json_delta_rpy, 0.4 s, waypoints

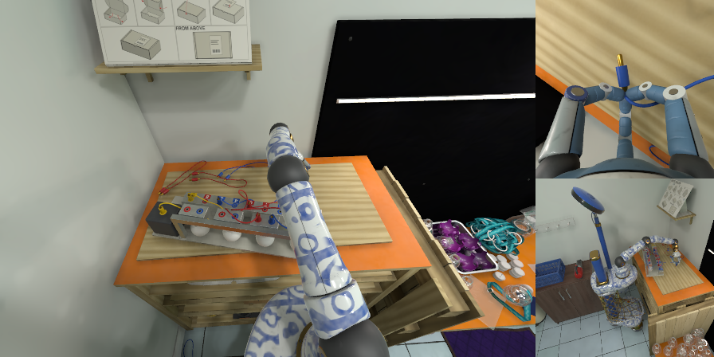R 691 -27 924, 4 -39 -92, 9 92 -39, 0, tips 0 -9 133, 9 5 132, -3 3 133. Base. Head -3 46. Camera 22 147 1597, 70 -3 -72, -5 -100 0

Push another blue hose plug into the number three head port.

{"arm": {"position": {"x": -42.2, "y": 69.5, "z": 68.4}, "rotation": {"roll": 15.8, "pitch": -19.4, "yaw": -7.8}, "thumb": {"thumb_x": 0.0, "thumb_y": 7.1, "thumb_z": -5.0}, "index": {"index_x": -7.5, "index_y": -4.5, "index_z": -5.5}, "middle": {"middle_x": 8.5, "middle_y": -6.0, "middle_z": -7.5}}, "head": {"pan": -0.1, "tilt": 0.0}}
